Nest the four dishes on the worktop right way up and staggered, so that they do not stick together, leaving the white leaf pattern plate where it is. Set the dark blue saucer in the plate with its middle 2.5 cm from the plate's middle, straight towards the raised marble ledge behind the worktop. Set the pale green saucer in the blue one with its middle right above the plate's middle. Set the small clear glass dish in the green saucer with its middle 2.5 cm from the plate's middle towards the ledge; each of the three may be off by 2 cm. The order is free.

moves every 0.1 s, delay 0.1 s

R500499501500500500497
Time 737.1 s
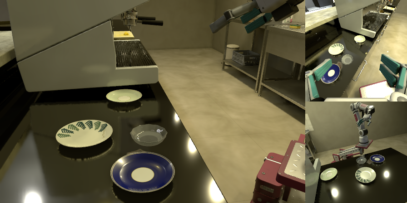C522 R543517402447558561575500566120e652464405

R500503495498499499500
R498511485495497497492
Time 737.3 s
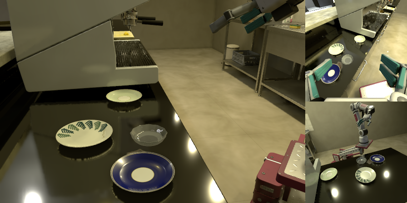C522 R543517402447559561575500566117e652464405

R496519473491494495500
R495526464487493494495
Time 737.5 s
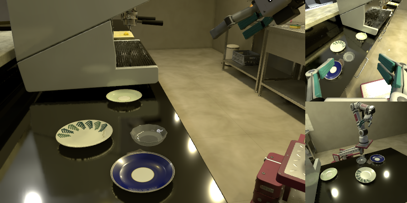C522 R542522396446565554572502569111e649463405

R495530458485492493500
R495531454483492493494
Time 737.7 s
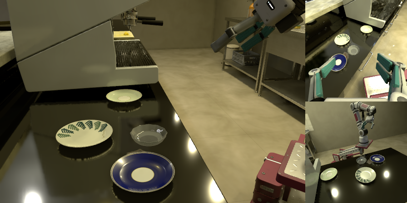C522 R541527389447570547570505571106e648462405

R496529453482492494500
R497527452482493494494
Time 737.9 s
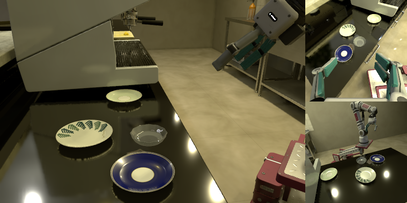C522 R540536376448579531565513575100e641460404

R498525451482494495500
R498522450481495496494
